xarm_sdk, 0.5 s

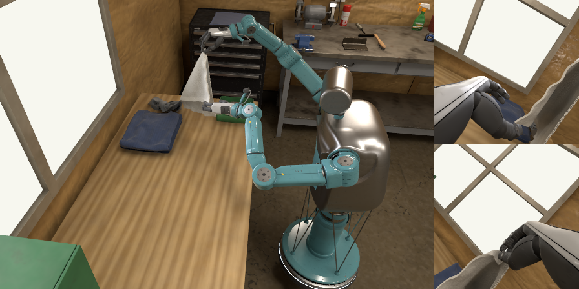R 710 -193 1351, 56 15 -82, 79 21 58, 0, tips 18 43 122, 22 59 125, 5 56 123. L 653 -71 1155, 46 -83 -32, -88 -48 -4, 59, tips 15 -10 124, 21 -84 125, 4 -84 125. Base. Camera 440 1202 1979, 12 -76 -64, -99 -16 1
right.set_servo_cartesian([709.8, -192.7, 1351.4, 144.8, 0.0, 105.1])
right.set_gripper_position(0)
right.move_thumb(17.6, 43.4, 122.2)
right.move_index(21.5, 58.7, 125.3)
right.move_middle(4.9, 55.7, 123.4)
left.set_servo_cartesian([653.0, -70.9, 1154.6, -173.7, -71.1, -67.3])
left.set_gripper_position(523)
left.move_thumb(14.5, -9.9, 124.1)
left.move_index(21.2, -84.1, 125.3)
left.move_middle(4.1, -83.9, 125.3)
base.move(0.0, 0.0, 0.0)

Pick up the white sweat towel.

right.set_servo_cartesian([709.6, -192.7, 1351.7, 144.8, 0.0, 105.1])
right.move_thumb(20.3, 74.8, 104.1)
right.move_index(19.7, 33.9, 112.8)
right.move_middle(5.0, 46.4, 118.6)
left.set_servo_cartesian([659.5, -81.9, 1149.9, -173.6, -71.1, -67.4])
left.set_gripper_position(514)
left.move_thumb(15.5, -11.0, 124.1)
left.move_index(21.1, -84.0, 125.3)
left.move_middle(4.1, -83.2, 125.3)
base.move(-0.1, 0.0, 0.0)
